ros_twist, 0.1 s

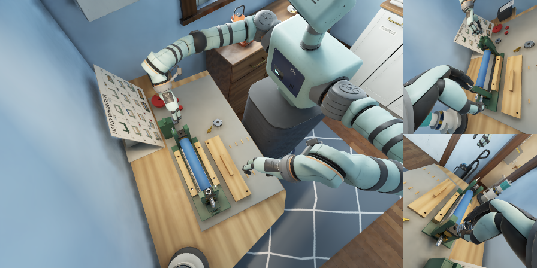R 590 -38 240, -3 1 -100, 11 99 1, 14, tips 13 26 104, 18 53 105, 4 52 105. L 451 313 315, 0 0 -100, -76 65 0, 41, tips 13 -12 105, 18 -66 106, 3 -65 105. Base. Camera 642 394 875, -14 -43 -89, -91 42 -6

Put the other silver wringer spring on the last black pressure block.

right_twist: {linear: {x: 0.034, y: 0.103, z: -0.102}, angular: {x: 0.02, y: 0.02, z: 0.30}}
right_gripper: {position: 0.000}
right_thumb: {thumb_x: 0.000, thumb_y: 0.000, thumb_z: 0.000}
right_index: {index_x: 0.000, index_y: 0.000, index_z: 0.000}
right_middle: {middle_x: 0.000, middle_y: 0.000, middle_z: 0.000}
left_twist: {linear: {x: -0.001, y: 0.004, z: -0.001}, angular: {x: 0.00, y: 0.00, z: 0.00}}
left_gripper: {position: 0.041}
left_thumb: {thumb_x: 0.000, thumb_y: 0.000, thumb_z: 0.000}
left_index: {index_x: 0.000, index_y: 0.000, index_z: 0.000}
left_middle: {middle_x: 0.000, middle_y: 0.000, middle_z: 0.000}
cmd_vel: {linear: {x: 0.000, y: 0.000}, angular: {z: 0.00}}
